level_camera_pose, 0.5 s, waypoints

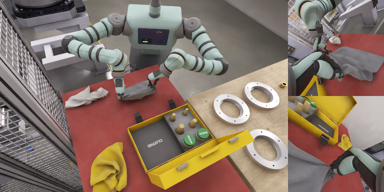R -93 713 510, 0 100 1, 2 1 -100, 0, tips 12 33 105, 18 41 105, 3 39 106. L 65 686 575, 0 100 1, 97 0 23, 0, tips 14 -31 105, 17 -43 105, 3 -38 105. Base. Camera 792, 2 81 59, 100 -3 0
R477678378500600501502501400000t500500500i500500500m500500500 L516672394500600501597500523000t500500500i500500500m500500500 B500500500

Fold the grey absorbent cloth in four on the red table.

R479683367500600500497500400000t504529485i497482491m502490493 L519679382500600500591500540000t502470485i499518491m501509495
